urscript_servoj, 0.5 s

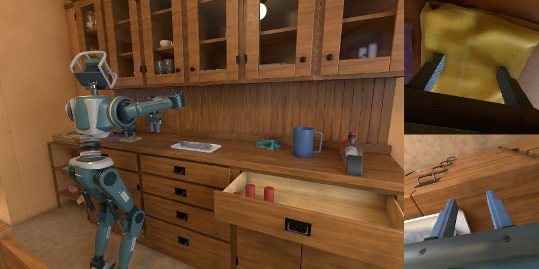R joints 109 60 -99 134 -78 89 -105, 318 -205 330, 0 0 -100, 3 100 0, 44. L joints 81 48 -92 93 84 -82 -134, 490 244 200, 0 -1 -100, 0 -100 1, 80. Torso joints 438. Base. Camera -845 -1265 599, 85 49 -20, 50 -87 -3
servoj([1.8941, 1.0468, -1.7268, 2.3446, -1.3674, 1.5475, -1.8279]) # right
rq_move(152) # right
servoj([1.4096, 0.8359, -1.5995, 1.6317, 1.4579, -1.4235, -2.3333]) # left
rq_move(70) # left
set_torso([0.438])
set_base([0.000, 0.000, 0.0000])

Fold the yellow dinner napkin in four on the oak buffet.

servoj([1.8921, 1.0664, -1.7322, 2.3288, -1.3836, 1.5542, -1.7643]) # right
rq_move(143) # right
servoj([1.4417, 0.8421, -1.5787, 1.6453, 1.4822, -1.4686, -2.3312]) # left
rq_move(116) # left
